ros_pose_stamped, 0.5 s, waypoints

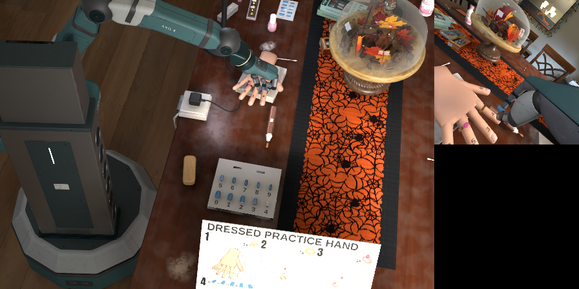R 46 -629 119, 8 -2 -100, -16 -99 1, 2, tips 15 35 125, 16 59 126, 7 44 73. Base. Camera -1240 -477 1615, 58 -1 -81, 2 -100 2
pose: {position: {x: 0.0455, y: -0.6287, z: 0.1193}, orientation: {x: 0.996, y: -0.081, z: 0.041, w: 0.007}}
gripper: {position: 0.0018}
thumb: {thumb_x: 0.0148, thumb_y: 0.0349, thumb_z: 0.1248}
index: {index_x: 0.0155, index_y: 0.0595, index_z: 0.1259}
middle: {middle_x: 0.0066, middle_y: 0.0439, middle_z: 0.0727}
base: {forward: 0.0000, left: 0.0000, turn_left: 0.000}

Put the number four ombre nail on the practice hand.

pose: {position: {x: 0.0093, y: -0.6266, z: 0.1044}, orientation: {x: 0.993, y: -0.111, z: 0.043, w: 0.009}}
gripper: {position: 0.0000}
thumb: {thumb_x: 0.0149, thumb_y: 0.0362, thumb_z: 0.1238}
index: {index_x: 0.0155, index_y: 0.0579, index_z: 0.1255}
middle: {middle_x: 0.0066, middle_y: 0.0438, middle_z: 0.0731}
base: {forward: -0.0001, left: 0.0000, turn_left: 0.000}
